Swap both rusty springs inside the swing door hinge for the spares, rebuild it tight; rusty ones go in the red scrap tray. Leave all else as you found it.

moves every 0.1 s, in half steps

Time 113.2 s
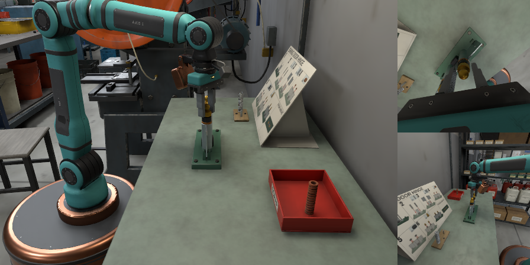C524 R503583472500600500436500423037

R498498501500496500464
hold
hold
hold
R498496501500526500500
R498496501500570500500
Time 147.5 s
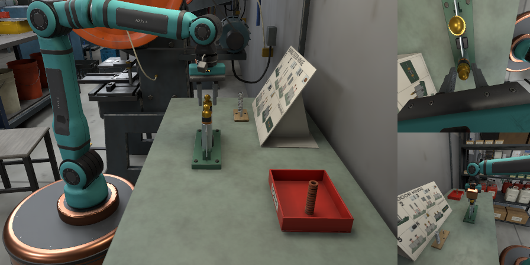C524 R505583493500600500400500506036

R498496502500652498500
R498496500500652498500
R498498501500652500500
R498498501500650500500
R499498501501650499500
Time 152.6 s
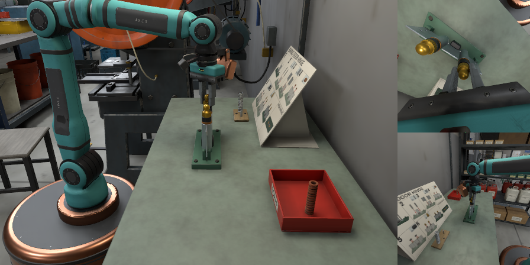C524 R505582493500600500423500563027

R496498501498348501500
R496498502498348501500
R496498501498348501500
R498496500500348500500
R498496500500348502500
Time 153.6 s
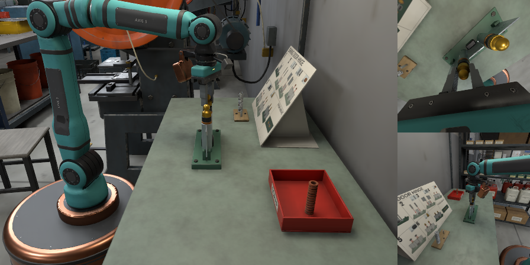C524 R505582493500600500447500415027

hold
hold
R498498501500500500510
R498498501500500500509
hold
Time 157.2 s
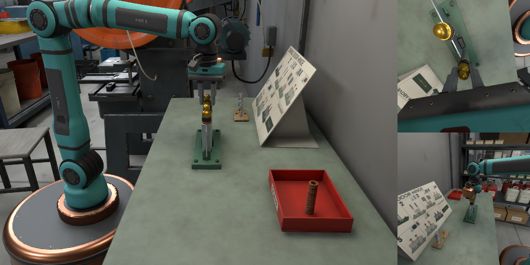C524 R505582493500600500401500517027

R497492503500360500500
R498492502500360500500
R498492502500360500500
R497492503500360500500
R496492503500384500500
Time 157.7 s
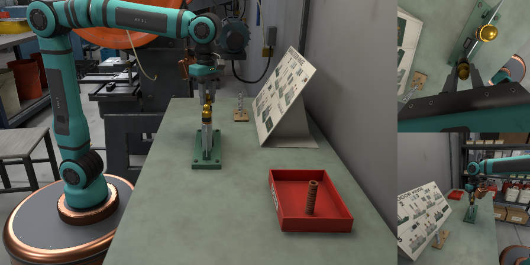C524 R505582493501600500429501429027

R497496503499424502500
R498498501
hold
hold
hold
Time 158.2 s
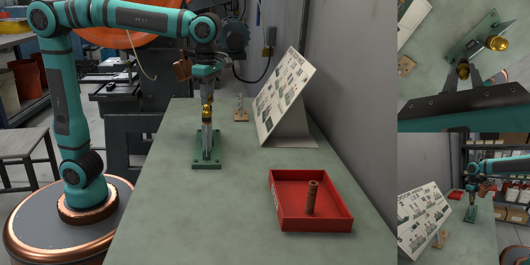C524 R505582493500600500448500415027

R498494501500522500500
R498490501500548500500
R498484501500580500500
R498480501500600500500
R497478503500614497500
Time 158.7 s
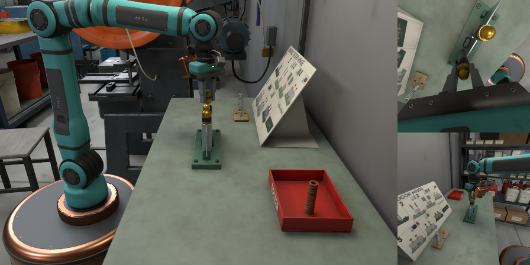C524 R505580493500600500418499443027

R497476500500618497500
R497478501501608498500
R497480501501590498500
R498488502500558500500
R498492502
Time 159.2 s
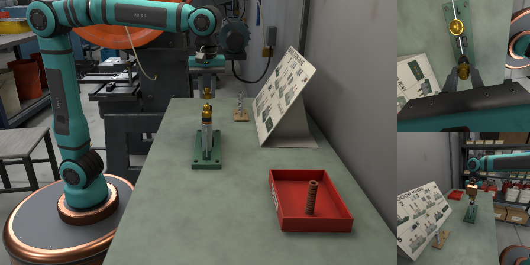C524 R505576493500600500400500503027

R498496500500512500500
hold
hold
hold
R478488495
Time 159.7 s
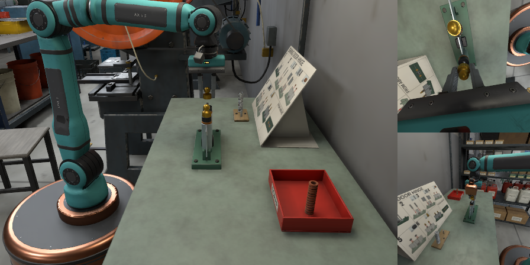C524 R505576493500600500400500506027

R455484489
R420498477
R398524470
R392560466
R400586470
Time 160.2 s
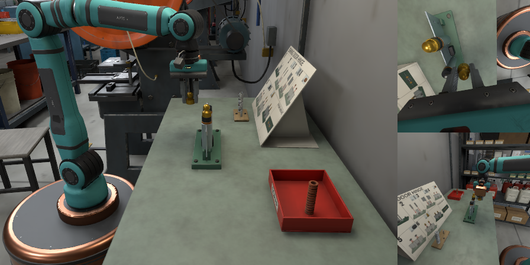C524 R489581488501600500400501506027

R418610475
R437624482
R457634486
R471636492
R484622495
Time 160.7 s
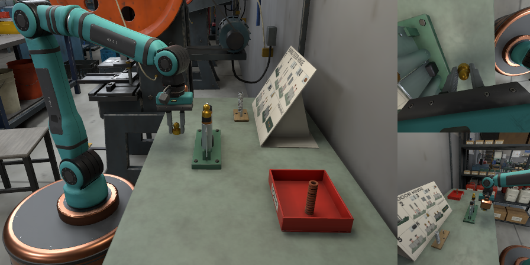C524 R479606484500600500400500506027

R490600499
R494570500
R496544502
R498522502
hold
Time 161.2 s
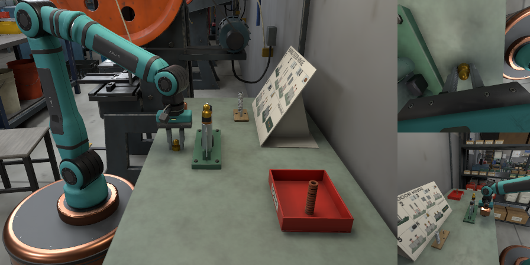C524 R478618484500600500400500506027

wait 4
R500498500
hold
hold
R498500500500500500528
hold
hold
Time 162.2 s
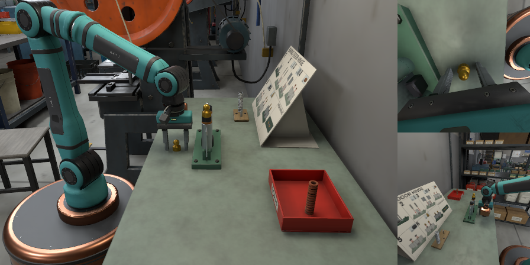C524 R478619484500600500400500506055

R498498500
R498482500
R498454500
R500416502
R502382502
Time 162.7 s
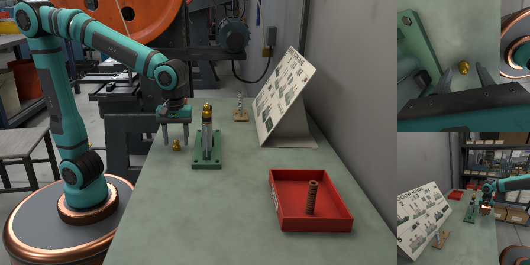C524 R478612484500600500400500506055

R508360506
R518350507
R535352512
R555360519
R578378527
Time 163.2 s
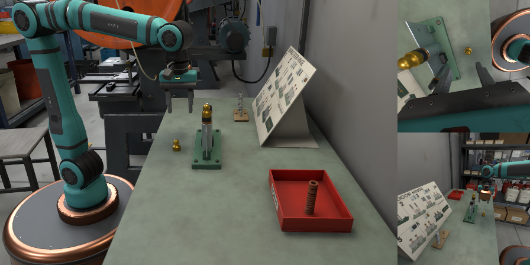C524 R484583486500600500400500506055

R602402536
R610438538
R604478536
R578508528
R545524517
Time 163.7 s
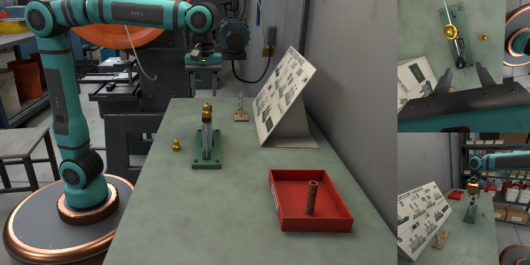C524 R503575492500600499400500506055

R519522509
R504514504
hold
R500500500
hold
hold
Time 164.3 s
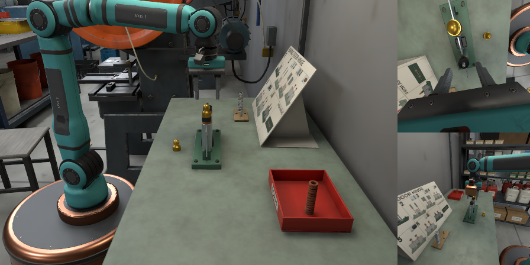C524 R505578493500600500400500506055

R498518500500500500495
R498538502
R498566500
R498582500
R498578500
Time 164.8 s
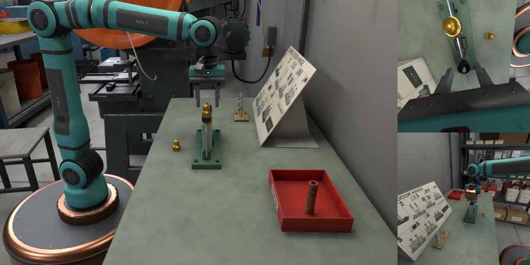C524 R505586493500600500400500506050

R498564502
R498544502
R498528502
hold
R498506500
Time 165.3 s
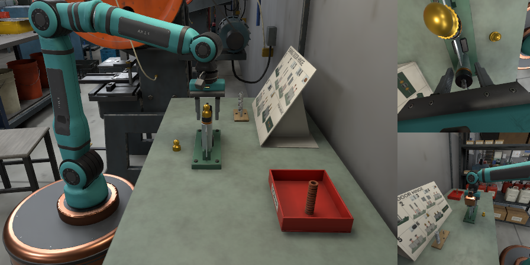C524 R505596493500600500400500506050

hold
R498498500500500500460
R498498500500500500460
R498496502500500500460
R498496502500500498490
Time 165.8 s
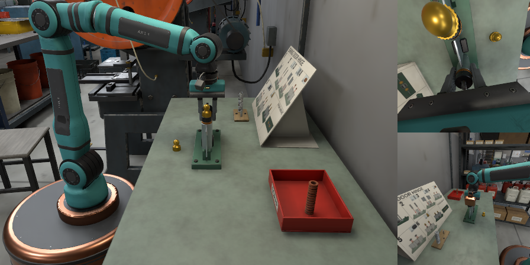C524 R505596493500600500400500506032

R498494502500500500490
R498474500500500500490
R498448500
R498412500
R498384502
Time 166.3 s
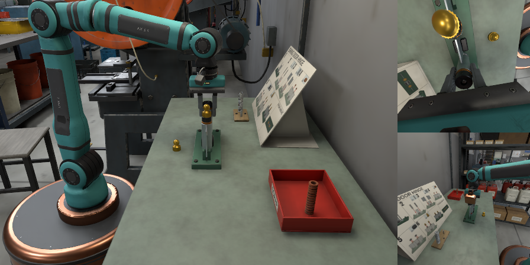C524 R505592493500600500400500506032

R498368502
R498364502
R498380502
R498400500
R498436500
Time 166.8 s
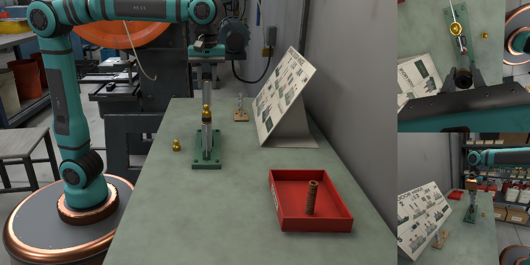C524 R505567493500600500400500506032

R498464500
hold
hold
hold
R478488507
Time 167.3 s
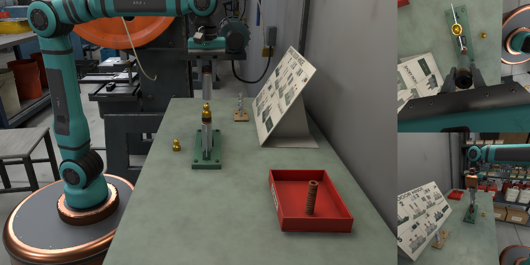C524 R505563493500600500400500506032

R457484515
R423496525
R400522530
R394556532
R402586530
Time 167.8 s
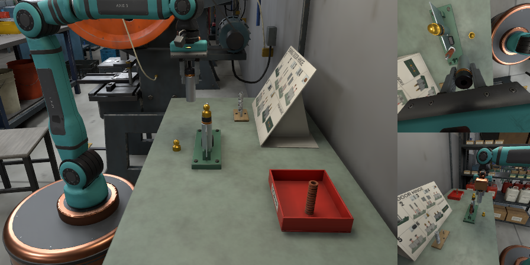C524 R489567497500600499400500506032

R423608522
R441622517
R459630510502500500500
R472632508
R484618505
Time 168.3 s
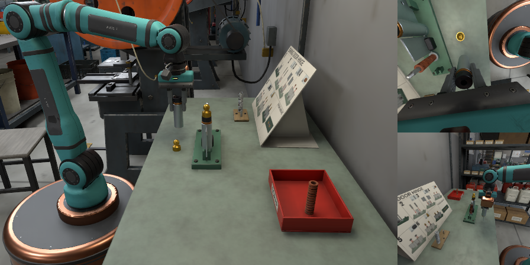C524 R480593500500600500400500506032

R492596502
R496566502
R496540500
R498520500
hold
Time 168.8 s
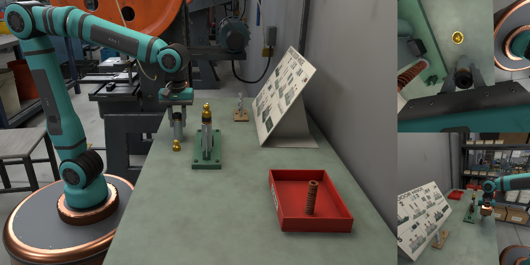C524 R479605500500600500400500506032

hold
hold
R498496500
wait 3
R498498500500500500523
hold
hold
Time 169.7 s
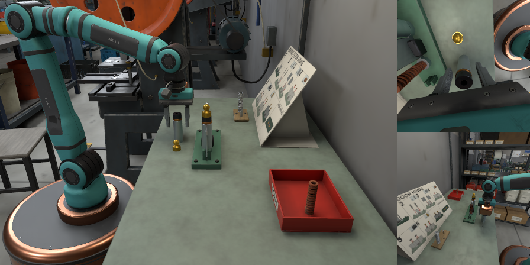C524 R479605500500600500400500506055

hold
R498488500
R498464502
R502434500
R508404500
R526390493
